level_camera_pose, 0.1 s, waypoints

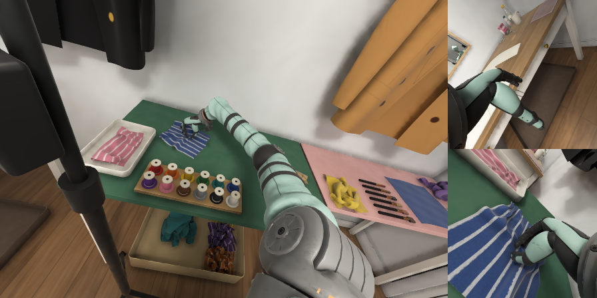R -34 486 626, -2 100 0, -94 -2 33, 13, tips 13 20 103, 17 39 102, 3 53 104. L -541 329 32, 0 100 0, 89 0 -45, 81, tips 13 10 103, 18 -89 104, 3 -89 105. Base. Head -55 30. Camera 498, 17 63 76, 97 -26 0
R492622407498600500406498533013t500500500i500500500m500500500 L365582258500600500589500455081t500500500i500500500m500500500 B500500500 E500500

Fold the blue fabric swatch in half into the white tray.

R491622407499600500406499534000t501519495i499490497m501492498 L365582258500600500590500456081 E502500
